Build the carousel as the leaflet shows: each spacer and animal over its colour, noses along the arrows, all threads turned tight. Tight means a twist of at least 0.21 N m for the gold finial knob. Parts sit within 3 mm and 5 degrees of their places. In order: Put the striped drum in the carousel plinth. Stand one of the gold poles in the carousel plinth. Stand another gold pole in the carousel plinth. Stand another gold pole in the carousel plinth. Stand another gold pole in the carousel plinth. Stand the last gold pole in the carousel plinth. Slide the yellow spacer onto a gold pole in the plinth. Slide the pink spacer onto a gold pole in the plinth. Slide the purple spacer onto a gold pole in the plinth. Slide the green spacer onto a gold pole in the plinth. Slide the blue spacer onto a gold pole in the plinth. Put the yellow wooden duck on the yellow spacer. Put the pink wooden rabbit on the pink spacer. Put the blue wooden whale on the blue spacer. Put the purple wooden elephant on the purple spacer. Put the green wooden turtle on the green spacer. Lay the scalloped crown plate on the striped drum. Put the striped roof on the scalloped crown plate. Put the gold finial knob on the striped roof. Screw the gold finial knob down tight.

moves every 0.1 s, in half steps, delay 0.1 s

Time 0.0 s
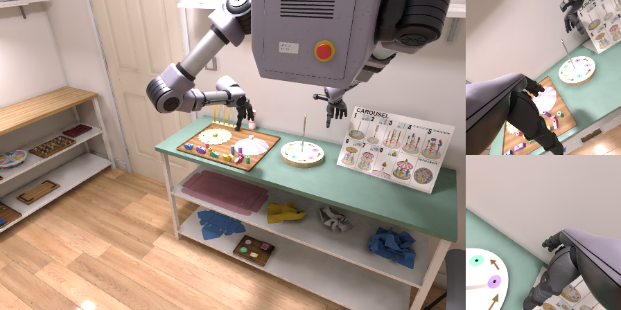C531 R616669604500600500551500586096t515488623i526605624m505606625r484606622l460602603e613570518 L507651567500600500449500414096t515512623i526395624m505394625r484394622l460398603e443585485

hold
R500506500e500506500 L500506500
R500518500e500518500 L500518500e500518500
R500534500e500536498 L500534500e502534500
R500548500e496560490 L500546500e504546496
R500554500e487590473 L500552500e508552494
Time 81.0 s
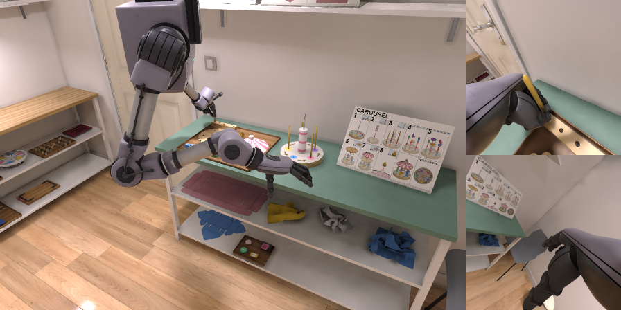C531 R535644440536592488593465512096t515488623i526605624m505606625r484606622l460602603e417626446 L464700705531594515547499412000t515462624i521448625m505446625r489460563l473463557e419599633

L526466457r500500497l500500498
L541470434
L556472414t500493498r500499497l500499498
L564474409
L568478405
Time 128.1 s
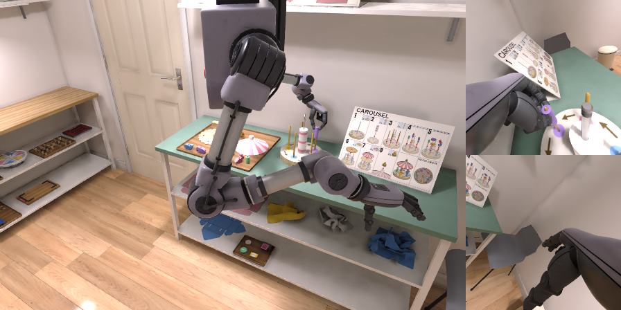C531 R595644403536592488593465512096t515488623i526605624m505606625r484606622l460602603e476626411 L600682607493596472406503535011t514468624i522439625m505445626r488458559l473461553e515602602

L500568498
L500548498
L500530500t501496499i500503499m500502499
L500514502t500498500i500501500m500501500
Lt500501500i500499500m500499500
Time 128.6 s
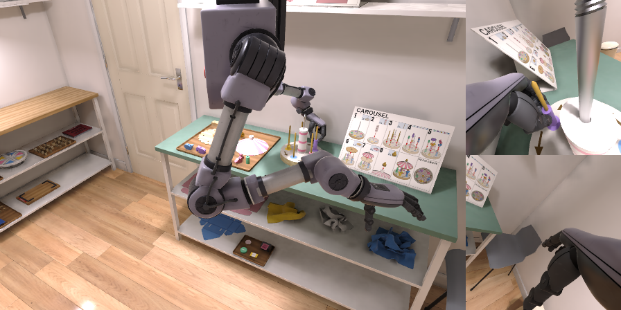C531 R595644403536592488593465512096t515488623i526605624m505606625r484606622l460602603e476626411 L600698606493596472406503535011t514468624i522439625m505445626r488458559l473461553e524611593

L500502500
Lt500501500i500499500m500498500
Lt500501500i500499500
Lt500503500i500497500m500497500
Lt500506500i501494500m500492500r500501502l500500502
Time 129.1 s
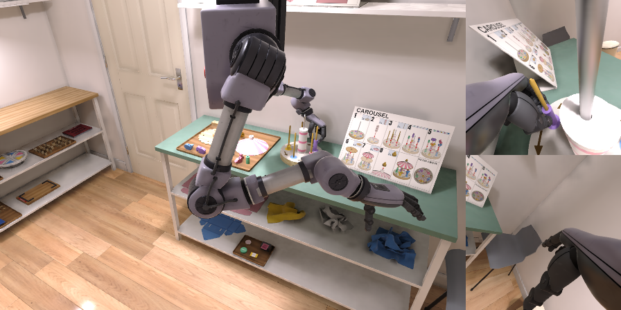C531 R595644403536592488593465512096t515488623i526605624m505606625r484606622l460602603e476626410 L600698606493596472406503535015t514470625i522437625m505443626r488458559l473461553e525611592

Lt501506500i501493500m500488500r500501504l500501504
Lt501503500i500496500r500501505l500501504
Lr500501504l500501504
Lr500501503
L500496500
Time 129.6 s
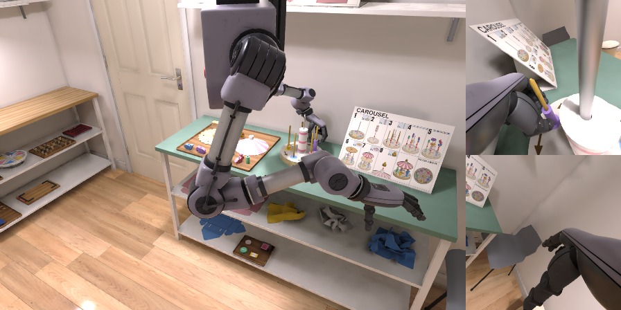C531 R595644403536592488593465512096t515488623i526605624m505606625r484606622l460602603e476626410 L600698606493596472406503535030t515475625i522431625m505431626r489460564l473462558e525611592

L502478506
L504458512t500501500i500499500
L509434516500506500500t500505500i500496500m500496499
L512418510498514500500
L508402492496524500500
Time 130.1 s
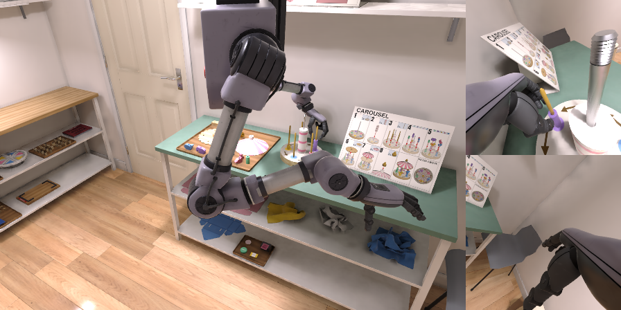C531 R595644403536592488593465512096t515488623i526605624m505606625r484606622l460602603e476626410 L601690608492596472407503536031t515476625i523430625m505430626r489460566l473463559e521607597

L497398468496534502500t500501500m500499500
L484404443496538504500
L471414427496538504500
L457428416496538504500
L447442416496538506500
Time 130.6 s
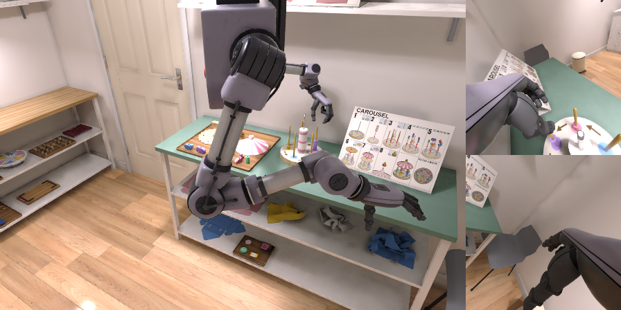C531 R595644403536592488593465512096t515488623i526605624m505606625r484606622l460602603e476626410 L599664598483595474422502562038t515480625i523427625m505427625r489460566l473463559e515593609

L429462421496538506500
L411486434496538504500
L398514458496538506500
L393536478496538506500
L396552494496536504500
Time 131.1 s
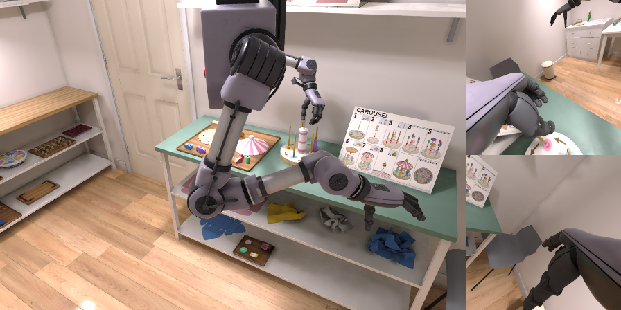C531 R595644403536592488593465512096t515488623i526605624m505606625r484606622l460602603e476626410 L577657580471594481448501586038t515480625i523427625m505427625r489460566l473463559e509577617

L398560506498536504500
L401566514500538506500
L403570516500538506500
L405572518500538504500
L405574520502538504500
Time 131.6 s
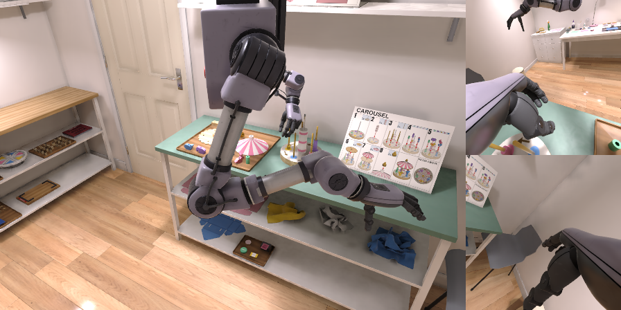C531 R595644403536592488593465512096t515488623i526605624m505606625r484606622l460602603e476626410 L550673581462592491480501598038t515480625i523427625m505427625r489460566l473463559e500585613

L407576520502538506500
L409576518502538506500
L419570517502536504500
L429564517502532504500
L447550514502524502500
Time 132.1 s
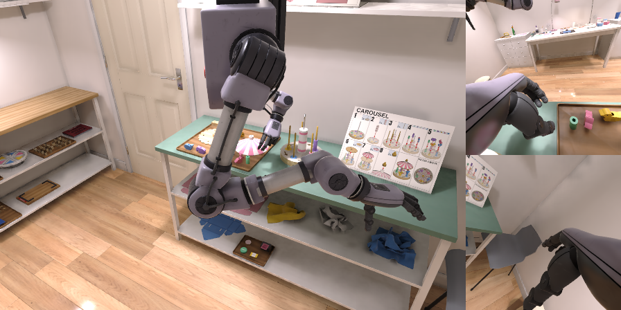C531 R595644403536592488593465512096t515488623i526605624m505606625r484606622l460602603e476626410 L525692587458591506515501599038t515480625i523427625m505427625r489460566l473463559e489602598

L462540508502518502500
L478522505
hold
hold
hold
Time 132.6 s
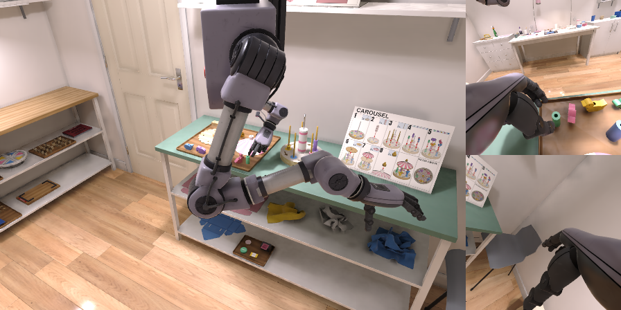C531 R595644403536592488593465512096t515488623i526605624m505606625r484606622l460602603e476626410 L517700589458590512528501596038t515480625i523427625m505427625r489460566l473463559e487609591

L494516500
L486532503502502500500
L484538501
L484536501
L486530503
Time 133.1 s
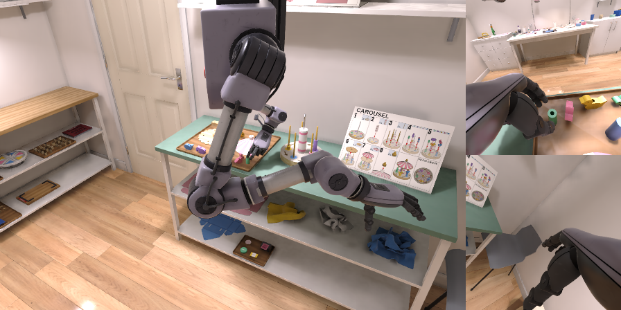C531 R595644403536592488593465512096t515488623i526605624m505606625r484606622l460602603e476626410 L514706589458590513528500596038t515480625i523427625m505427625r489460566l473463559e487612587

L490522504t500497500i500502500m500501500
Lt500494500i500505500m500505500
L498504500
Lt500495500i499505500m500505500
L500500500t500495500i499505500m500505500
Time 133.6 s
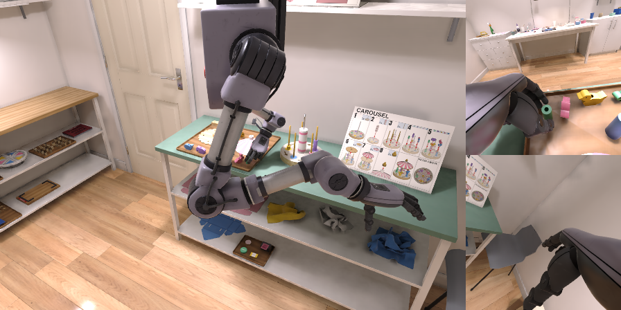C531 R595644403536592488593465512096t515488623i526605624m505606625r484606622l460602603e476626410 L512711590458590513529500596029t515475625i522431625m505431625r489460566l473463559e488615584

Li499505500m500505500
Lt500495500i499506500m500505500
Lt500496500i499506500m500505500
Lt500495500i499506500m500505500
Lt500500499i500501499m500505500
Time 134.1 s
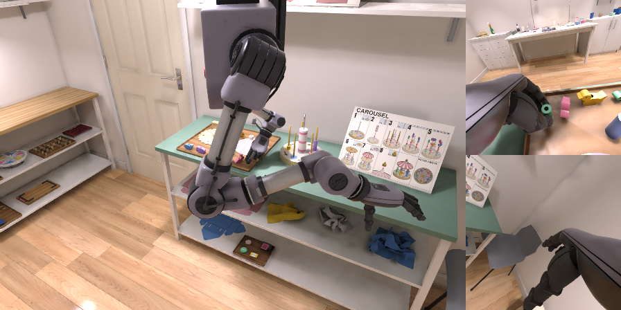C531 R595644403536592488593465512096t515488623i526605624m505606625r484606622l460602603e476626410 L512711590458590513529500596016t515469625i522438626m505438625r489460566l473463559e488615584

Lt500500499i500500499m500505500
Lm500505500
Lt500497500i500502500m500500499
Lt501493499i500504499m500501499r500499499l500500499
L500496500m500500499r500500497l500500497
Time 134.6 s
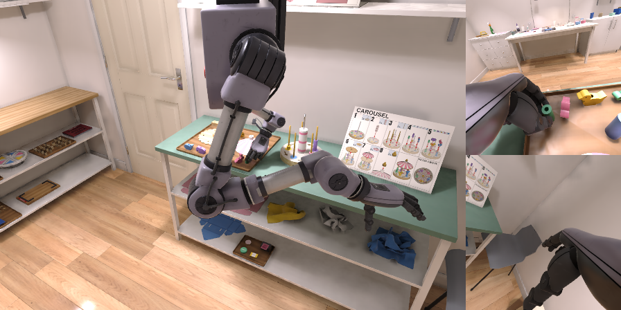C531 R595644403536592488593465512096t515488623i526605624m505606625r484606622l460602603e476626410 L512711590458590513529500596014t515470624i522439625m505444625r489460566l473463559e488615584

L504482502500498500500i500504499
L508466504500494500500i500505499m500501500r500500497
L521452515500482498500r500500497l500499498
L539446528498468498500
L556440550498458498500
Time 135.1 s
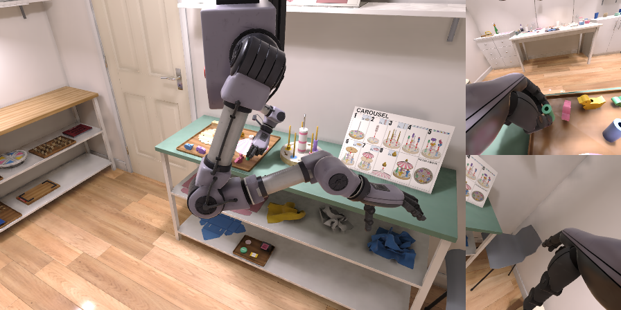C531 R595644403536592488593465512096t515488623i526605624m505606625r484606622l460602603e476626410 L514704591458590511523499597012t515468624i522439626m505444625r489460562l473462556e487609590

L563438565498452498500r500499499l500499498
L569436575500448498500
L571438579500446498500
L577440575500444496500
L581444565500446496500
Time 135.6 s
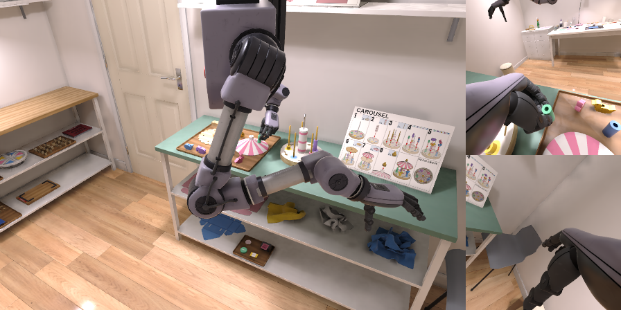C531 R595644403536592488593465512096t515488623i526605624m505606625r484606622l460602603e476626410 L531688608458590492479499598012t515468624i522439626m505444625r488459560l473461553e497590609

L588448552500448496500
L597450536500448498500
L601456520502448498500
L608462506502446496500
L608470490502448496500
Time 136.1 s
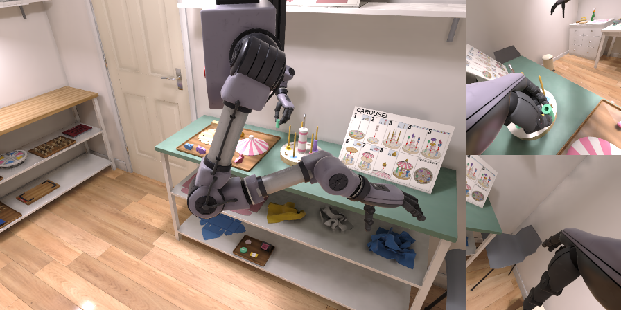C531 R595644403536592488593465512096t515488623i526605624m505606625r484606622l460602603e476626410 L556673619469591474434499575012t515468624i522439626m505444625r488459560l473461553e507580615

L607476476502448498500
L607478466502448498500
L608482460502446496500
L608484458502446496500
L604482458502448498500
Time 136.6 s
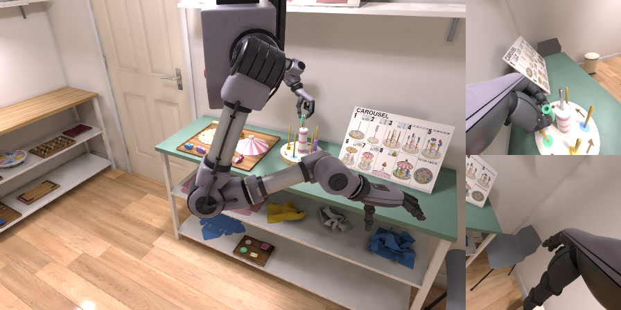C531 R595644403536592488593465512096t515488623i526605624m505606625r484606622l460602603e476626411 L586666613485592464406499535012t515468624i522439626m505444625r488459560l473461553e509577617

L598480460502452498500
L583480465502458496500
L563480477504468496500
L549482484504476496500
L526490491502486498500
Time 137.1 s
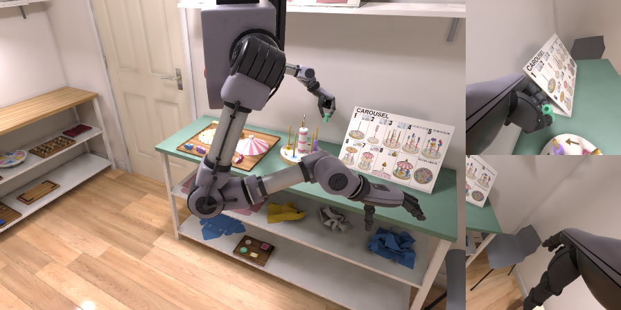C531 R595644403536592488593465512096t515488623i526605624m505606625r484606622l460602603e476626411 L610661604500593463400499496012t515468624i522439626m505444625r488459560l473461553e509590611

L508498496
hold
L500500500500500498500
hold
hold
